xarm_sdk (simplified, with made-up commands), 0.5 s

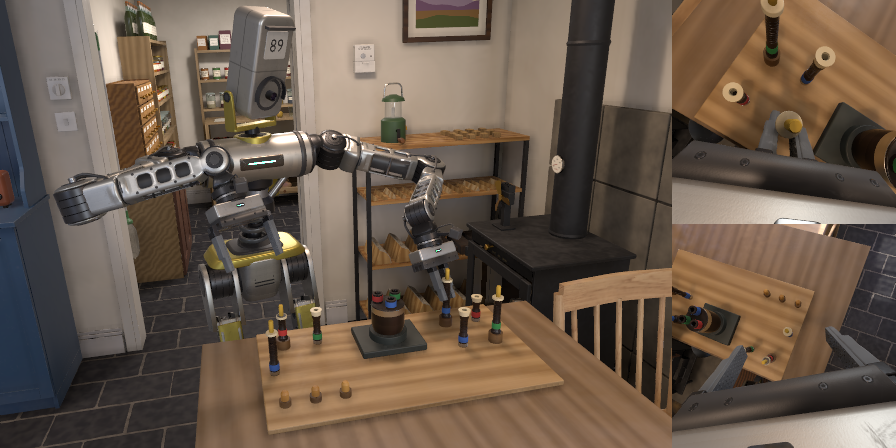R 451 -132 270, 46 16 -87, 33 -94 0, 110. L 484 323 92, 50 6 -87, 12 -99 0, 15. Base. Camera 1415 -381 658, -87 39 -31, 42 91 -4
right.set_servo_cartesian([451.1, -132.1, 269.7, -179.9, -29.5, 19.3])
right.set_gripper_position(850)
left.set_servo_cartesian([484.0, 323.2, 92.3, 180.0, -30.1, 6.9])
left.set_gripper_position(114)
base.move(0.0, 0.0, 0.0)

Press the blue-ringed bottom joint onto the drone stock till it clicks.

left.set_servo_cartesian([483.7, 323.0, 120.0, 180.0, -30.1, 6.9])
left.set_gripper_position(2)
